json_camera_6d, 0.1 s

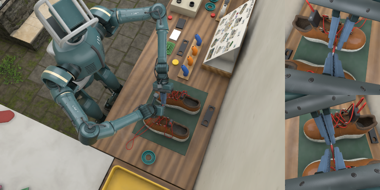R 109 72 1375, 47 -7 88, 87 16 -46, 12. L 124 40 1391, 8 90 44, -87 -15 46, 2. Base. Camera 1392, -2 -43 -90
{"right": {"position": [0.109, 0.072, 1.375], "rotation": [0.105, -0.985, -0.139, 0.874, 0.158, -0.460], "gripper": 0.012}, "left": {"position": [0.124, 0.040, 1.391], "rotation": [-0.483, 0.418, -0.769, -0.872, -0.153, 0.464], "gripper": 0.002}, "base": [0.000, 0.000, 0.000]}

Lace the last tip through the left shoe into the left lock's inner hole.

{"right": {"position": [0.110, 0.072, 1.377], "rotation": [0.105, -0.985, -0.138, 0.873, 0.157, -0.461], "gripper": 0.012}, "left": {"position": [0.124, 0.040, 1.391], "rotation": [-0.483, 0.418, -0.769, -0.872, -0.153, 0.464], "gripper": 0.000}, "base": [0.000, 0.000, 0.000]}
